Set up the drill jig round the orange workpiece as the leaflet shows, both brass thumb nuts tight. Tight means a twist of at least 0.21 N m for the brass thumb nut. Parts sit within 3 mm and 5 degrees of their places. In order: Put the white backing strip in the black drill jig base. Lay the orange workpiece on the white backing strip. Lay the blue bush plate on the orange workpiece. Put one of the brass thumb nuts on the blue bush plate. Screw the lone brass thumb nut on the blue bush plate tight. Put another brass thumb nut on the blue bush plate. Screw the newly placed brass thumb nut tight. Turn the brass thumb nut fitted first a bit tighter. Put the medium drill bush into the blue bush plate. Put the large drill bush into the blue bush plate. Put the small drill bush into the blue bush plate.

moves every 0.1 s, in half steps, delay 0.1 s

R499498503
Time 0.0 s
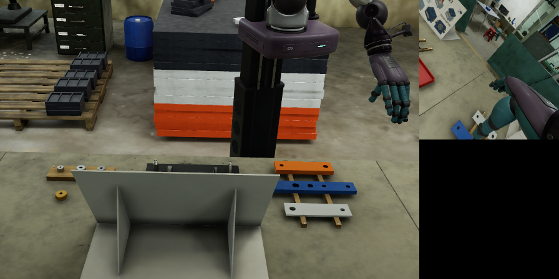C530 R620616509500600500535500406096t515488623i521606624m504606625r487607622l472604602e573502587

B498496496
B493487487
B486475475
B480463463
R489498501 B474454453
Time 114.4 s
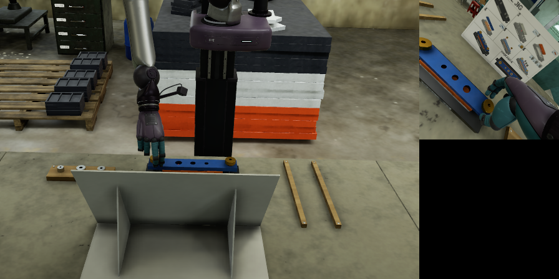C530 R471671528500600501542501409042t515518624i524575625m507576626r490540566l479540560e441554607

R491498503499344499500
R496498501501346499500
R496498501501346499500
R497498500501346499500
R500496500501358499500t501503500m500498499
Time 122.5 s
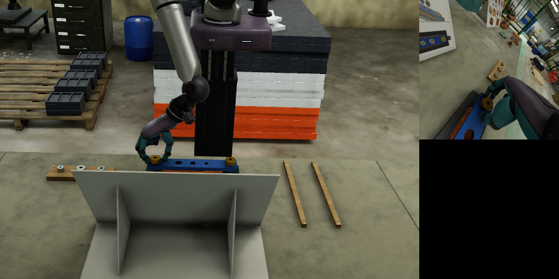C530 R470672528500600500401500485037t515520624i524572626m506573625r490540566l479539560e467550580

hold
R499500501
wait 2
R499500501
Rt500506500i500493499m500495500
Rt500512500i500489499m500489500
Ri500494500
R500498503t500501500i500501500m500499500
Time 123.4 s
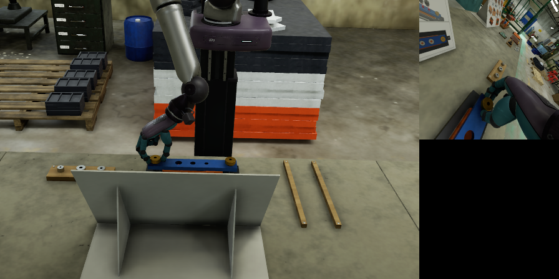C530 R470672528500600500401500485025t515526625i524566626m506566626r490540566l479539560e467550580

Rt501511497i499496499m500497498r500500499l500500499
Rt502523492i498489496m500491495r500500497l501500497
R500498503500502500500t503527490i498486496m500488495
R500498503500516500500m500488495r500500497l501501497
R499498501500534500500t503527490i498485495m500486495r500500497l501501497
R499498501500560500500t503528490i498484495r500500497
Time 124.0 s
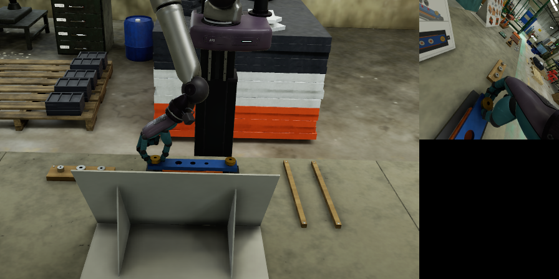C530 R470672528500600500401500489023t515528624i524566625m506567625r490540563l479540556e468551579

R500498500500580500500r500500497l500500498
R500498500500594500500t504531488m499485494r500500497l500500498e510550479
R500498500500600500500l500500498
R499498501500602500500i497485495r500501497l500501498
R499498501500602500500
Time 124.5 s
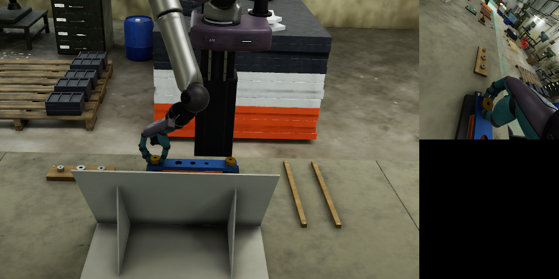C530 R470672528500600500411500546023t514528624i524565625m506566625r490540559l479540553e470560575

R499498501500602500500
R499498501500602500500t506531488r499501499l500501499
R499498501500600500500
R499498501499600499500
R499498501499600499500t507531488r500502499
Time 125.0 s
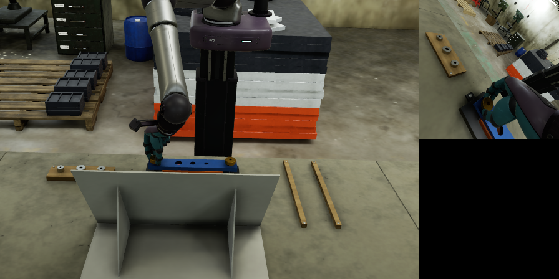C530 R470672528499600500465500594023t513528624i524565625m506566625r490541556l478542551e469571574

R499498501499602499500
R499498501500602500500
R499498501500602500500
R499498501499602499500
R500498503499598499500t511531488m499483493
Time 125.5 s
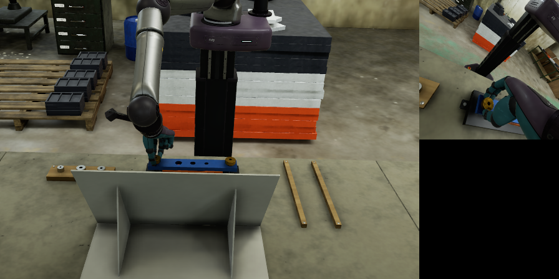C530 R469672528499600500536500593023t510528624i524565625m507567625r490543556l478542551e463578578

R501498501499586499500
R503496500499568499500t515530488m498482492
R503496500499544499500
Rt518531488m498481492
hold
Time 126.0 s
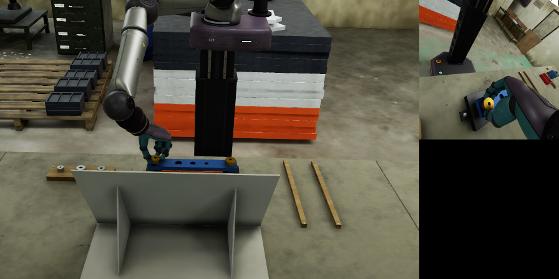C530 R469672529500600500576500565022t508529623i525564625m506568625r490543556l478542551e455578585

hold
R504498496
Rt498522490i497487495m500480491
Rt490514494i498489496m501484494
Rt493502499i499492497m500488495r500500501
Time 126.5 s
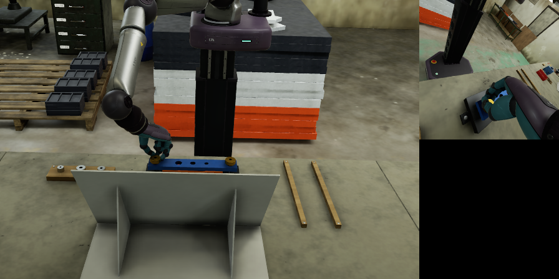C530 R469672530501600501578499563000t529552616i523559624m505565624r490543556l478542551e455579585

Rt492489505i500501500m501496498r500499502l501498502
Rt490473508i500511501m500506500r500498505l500499504
Rt490468509i501514502m501509501r500498509l500498505
Rt484463508i500514501m500509501l500499504
Rt481463506i500507501l500500502
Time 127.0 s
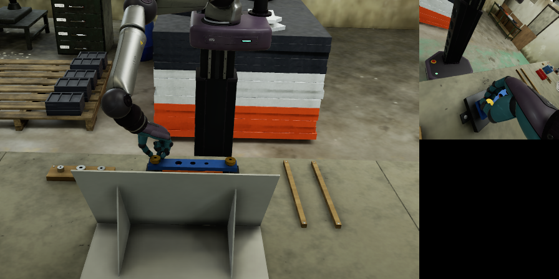C530 R469671529501600500578500562031t522527624i524573625m506573625r490541564l478539556e455578585

Rt489484501i500502500m500501500r500500502l500500502
Rt499500500
Rt503508500i500499500
Rl501500502
hold
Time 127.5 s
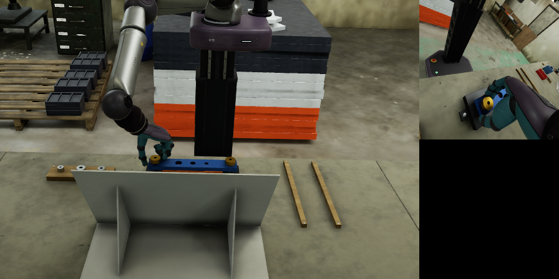C530 R469672528500600500578500563042t515517624i524574625m506575625r490541566l478539558e455578585

hold
R501498501500484500500i500501500m500501500
R501498501500468500500
R501498501501444501500
R501498501500430503500t500501500i500499500m500499500
R504498502500430500500t500507499i500496499m500496499r500500499l500500499
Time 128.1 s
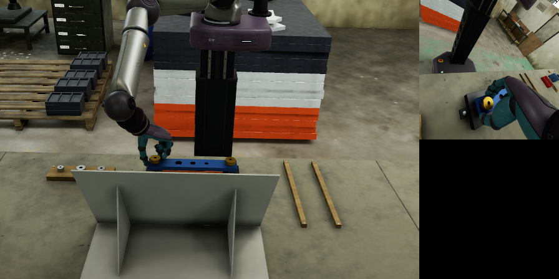C530 R469672528500600500564500577041t515519624i524575626m506575625r490541566l479539560e460579581

R503498503500442500500t500501500i500499500m500499500r500499500l500499500
R501498501500464500500t501509498i499495499m500496499r500500499l500500499
Rt500498500i500500501m500500501r500500501l500500501
hold
Ri500502500
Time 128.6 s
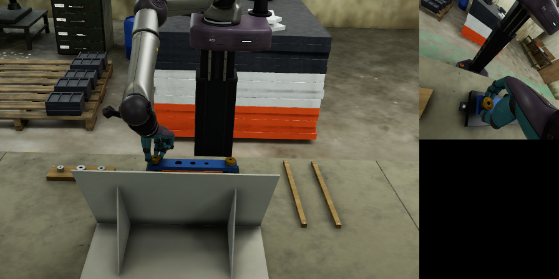C530 R469672528501600500536500593033t515524623i523572625m506572625r490540566l479539559e463578578

hold
Rr500500499
R503498503
hold
R504496504t500511500i500489500m500488499
hold
Ri500490500m500494499
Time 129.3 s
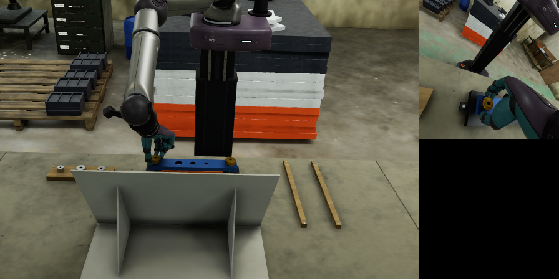C530 R470672528500600500536500593028t515525624i524568625m506568626r490540566l478539560e463578578

Rt500504499i500498499m500497498
Rt502517495i499493498m500491496r500500498l500500498
Rt503528489i498487495m499485493r500500497l501500497
R499498501500506500500t503531488i498485495m499484493
R500498503500520500500t503531488i497483494m499482493r500500497l501501497
R500498503500542500500r500500497
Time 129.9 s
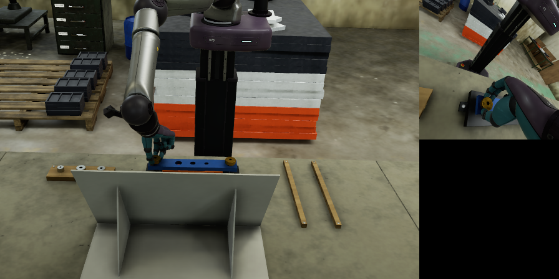C530 R470672528500600500538500593023t515528624i524566625m506566625r490540563l479539557e463578578

R500498503500564500500l500500498
R500498503500572500500t506531488r500500497l500500498
R501498501500566500500
R503498500500550500500t512531488i498486495m499481492r500501497l500501498
Rt515531488l500501498
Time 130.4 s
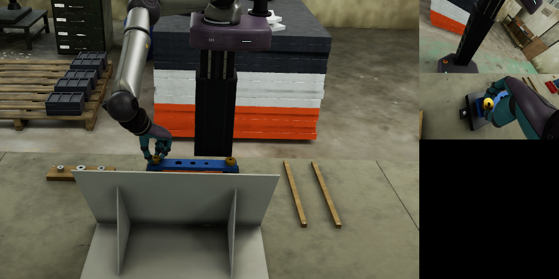C530 R469672529500600500572500570022t506529623i524563625m507568626r490540559l479540554e456579584

Rt518531488i497487496m498480491l500501498
Rt519531488m498479491r499501498l500501498
hold
Rt520531487i496487495
Rt515524492i497490497m499485494r500501500
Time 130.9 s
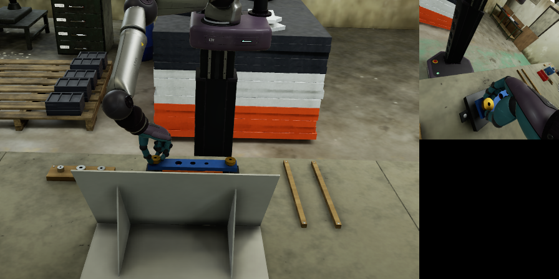C530 R469672529500600501577499564022t506529623i525563625m506568626r490542556l478542551e455579585

Rt505508498i499496499m500495498
Rt498499500i501500500m500502500r500500501
Rt497497500i500501500m501505501r500499500
R500498503t498495500i500503500m500506501
Rt504490500i500509499m500510499r500500502l500500503
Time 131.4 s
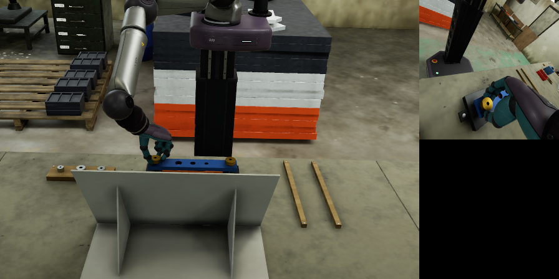C530 R469672528500600500577500563027t506527623i526567626m506570626r490542557l478542551e455578585

Rt507492500i499510499m500506499r500499506l500499503
Rt507496501i498506500m500502499r500499506l501498506
Rt505500501r500499503l500499504
Ri499499501m500498500r500500502
Rr500500502l500500502
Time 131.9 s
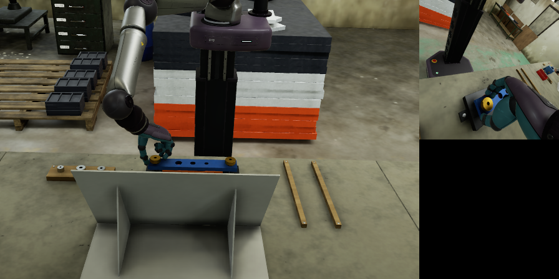C530 R469672528500600500578500563042t513519624i524575625m506575625r490540562l478540557e455578585

Rt501500500i500499500
Rr500500502
Rr500500502l501500501
hold
R501490501l500499501
R501476501l500499501
R511460503500492500500t500498500i500502500m500502500
R528448503500478500500
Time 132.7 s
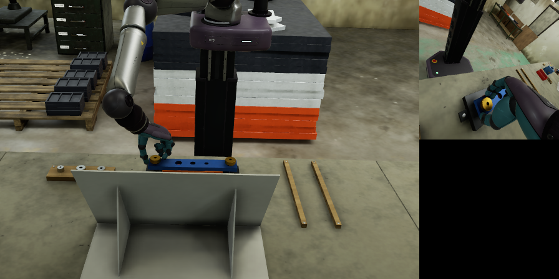C530 R469670528500600500577500563040t515519624i524574625m506574625r490540566l478539560e455576585

R556454504500454500500
R588470502500426500500
R612486504500406500500
R624494503500396500500
R627498506500394500500
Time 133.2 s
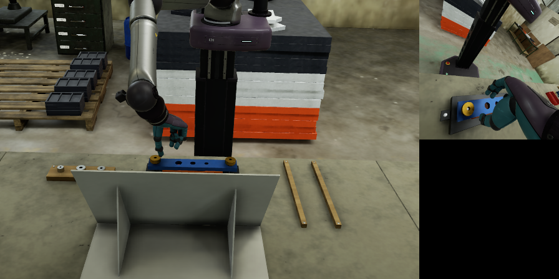C530 R484663529500600500543500590044t515517624i524576625m506576625r490540566l478539560e464570577

R627498506500392500500
R626498507500392500500
R627498506500392500500
R622500506500396500500
R614502504499402501500
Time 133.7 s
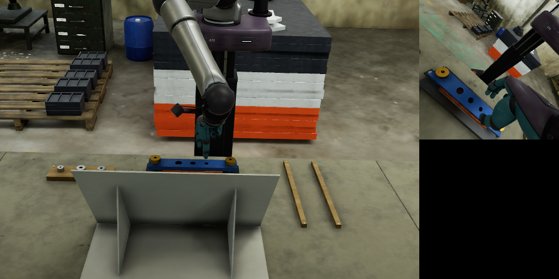C530 R510663529500600500468500595044t515517624i524576625m506576625r490540566l478539560e484566567

R590514505499422501500
R558528503500450500500
R527540502500476500500
R510544502
R501536501
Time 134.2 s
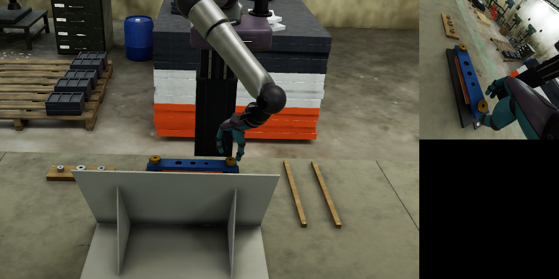C530 R525668530500600500431500572044t515517624i524576625m506576625r490540566l478539560e496568563

hold
hold
hold
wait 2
R497500503
R496500501t500507500i500494500m500494500
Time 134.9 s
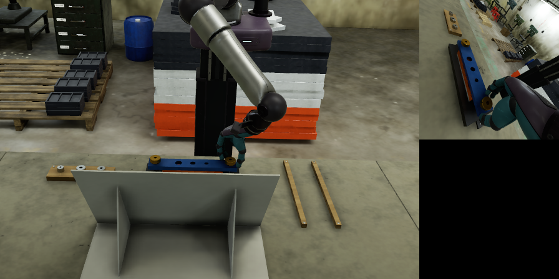C530 R525671530500600500430500572044t515517624i524576625m506576625r490540566l478539560e496570563

Rt500513500i500488500m500488500
Ri500488500m500488500
R499498501t501503499i500498499m500498499
Rt502512496i499495498m500495497r500500499l500500498
Rt503524491i498489496m500490495r500500497l501500497
R499498501500502500500t503531488i498485495m500485494
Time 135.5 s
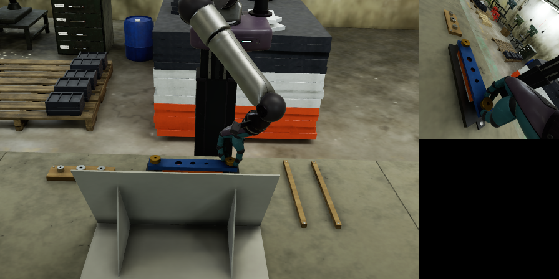C530 R525672529500600500431500572025t515527624i524567625m506568625r490540565l478539559e496570563

R499496501500516500500t503529489r500500497l501501497
R497496503500534500500i498484495r500500497
R497498503500560500500i497485496l501500498
R497498503500580500500t504529489r500500497l500500498
R497498503500594500500l500500498
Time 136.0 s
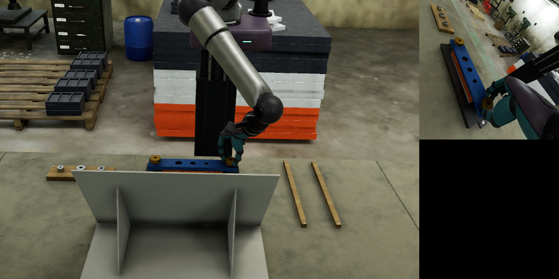C530 R525672529500600500448500585023t513528624i524565625m507567625r490540561l479540555e494573563

R497498503499600499500
R500498503499600499500t507530488m499485494r500501498l500501498
R500498503500600497500
R500498503501600499500
R500496503501602499500t508529488r500501498l500501499
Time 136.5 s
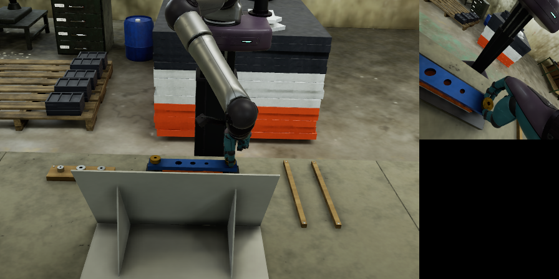C530 R524672529500600500515500599023t512528624i524565625m506567625r490541558l479541552e483576567

R500496503500602500500
R500498503499602499500
R498498504499602499500t508529489r499502499e410500553
R500496503499602499500
R500496503499602499500e411498566
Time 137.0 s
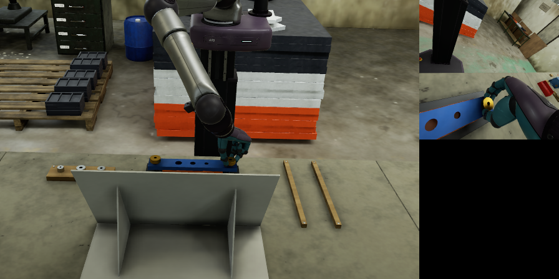C530 R524672530499600500577500564023t512529623i524565625m506567625r490542556l478542551e466576576

R499498501499602499500e415500570
R499496501499602499500t511530488
R500496500499600499500
R500496500499588499500t514529489
R500496500499570499500
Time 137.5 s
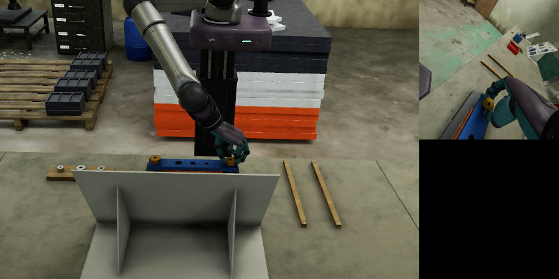C530 R524672530500600500600500498022t509529623i524565625m507568625r490543556l478542551e452572588

R499496499499544499500t516529488m498483493
hold
Rt518530488
Rt511529489
Rt503525491m500482493
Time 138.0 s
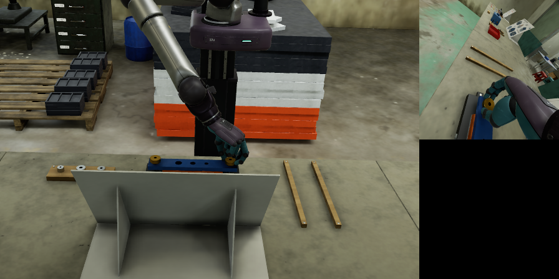C530 R525672531501600501597499474016t524534622i523562625m505568625r490543556l478542551e451568589

Rt492520492i498488496
Rt492507497i499491497m500487495r500500501
Rt490490504i500501500m501497498r500499502l501499503
Rt490473508i501512501m501506500r500499505l501498507
Rt489468509i501515502m501510501r500498505l500498505
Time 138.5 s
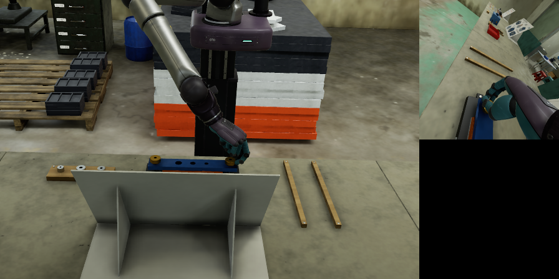C530 R526672531501600501596499473000t528551616i523560624m506565624r490542557l479541553e451568589

Rt487463508i501513501m500511501r500499504l500499503
Rt486463506m500506501l500500502
Rt484471501i500502500m500501500r500500502
Rt495496500r500500502
Rt500508500r500500502l501500501
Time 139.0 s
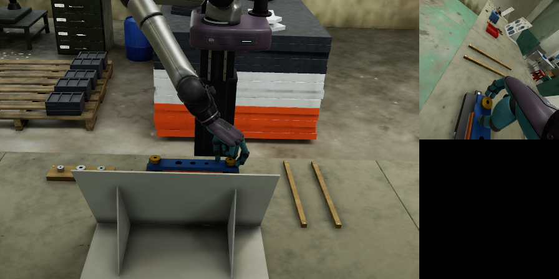C530 R524672530501600500596499472052t513507624i524574625m506575625r490541563l478539558e451568589

Rt503512500r500500502
Rl500500501
R501500501
Rr500499501
hold
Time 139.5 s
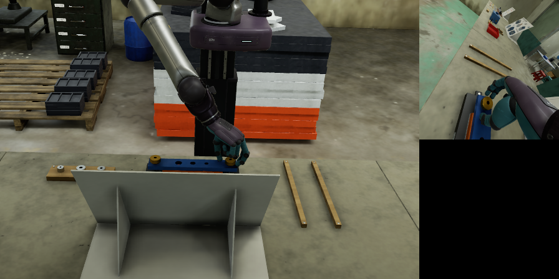C530 R524672530501600500596499473041t515519624i524575625m506574625r490541566l478539559e451568589

R500498503500498500500t500499500i500501500m500501500
R500498503500482500500
R501498501500460500500
R500500500499428501500
R501500499499402501500
R500500500500386500500
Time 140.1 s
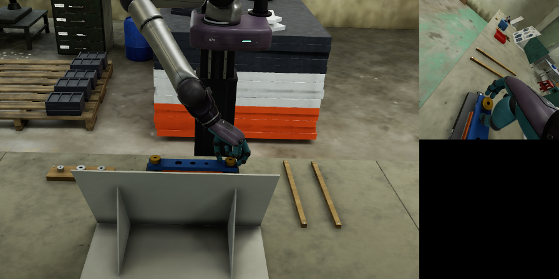C530 R524672530500600500600500499042t515518624i524575625m506575625r490540566l478539559e453575587

R500498500500384500500
R501498501501398501500t501508499i499496499m500496499r500500499l501500499
R501496501501420501500t500503500i500497500m500498500r500500501l501500500
R501498501501450501500t501510498i499495499m500495499r500500499l501500499
Rt500498500i500501500m500501500r500500501l500500501
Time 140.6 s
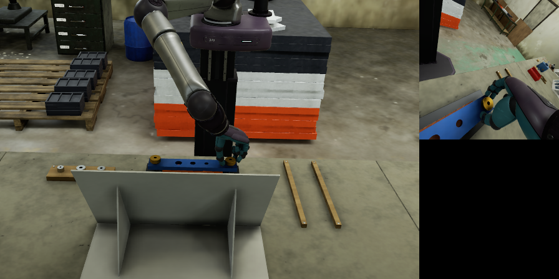C530 R524672530500600500576500565035t515522624i523573625m506573625r490540566l479539559e466580576

Ri500501500m500500501
hold
Rt500498501
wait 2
R501498501
Rt500512500i500489500m500489499
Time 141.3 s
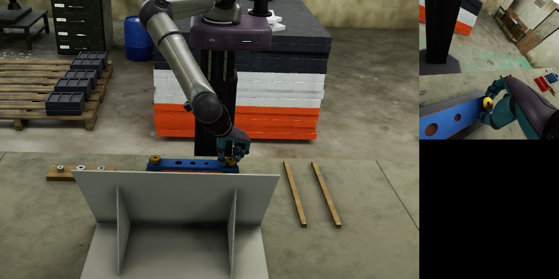C530 R524672530500600500572500570037t515521624i523573625m506573626r490540566l479539560e467580575

hold
Rt500505500i500490500m500494500
Rt500505498i500498499m500496498r500500499
Rt502518494i499493497m500491496r500500497l500500498
Rt503530488i498488495m499486493
R499498501500508500500t503532487i498485495m499484493r500500497l501500497
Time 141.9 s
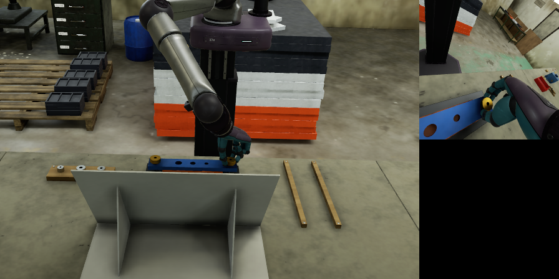C530 R525672530500600500572500570024t515528624i524566625m506567626r490540565l478539559e467580575

R500496503500522500500t503531488i497484495m499483493r500500497
R500496503500542500500r500500497l501501497
R500496503500564500500r500500497
R500498503499580499500t506531488r500500497l500500498
R501498501499588499500r500501497l500500498
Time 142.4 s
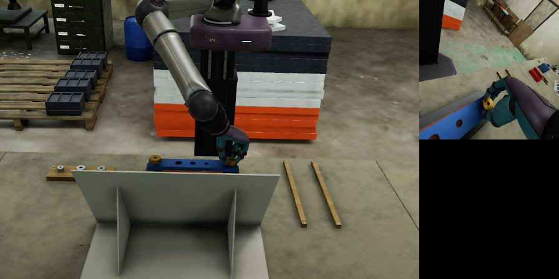C530 R524672530499600500587500550022t510529624i524565625m506567626r490540560l479540555e460579580

R501496499499592499500t512531488i498487496l500500498
R501496499499594499500
R502496496499588499500t519531488m499481492r500501498l500501498
R500496503499572499500t519530488i496486495
R498496504499552499500t521530488i496485495m500484493
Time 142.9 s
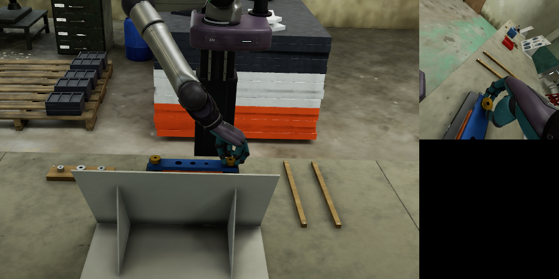C530 R525672530500600500600500490019t504531623i525565625m506565625r490541557l478541552e452572589

Rt521528489i496483494m500488495r499501499l500501499
hold
Rt522527489m499490496r500502499
Rt523526489
Rt523526490m500490496r500501500
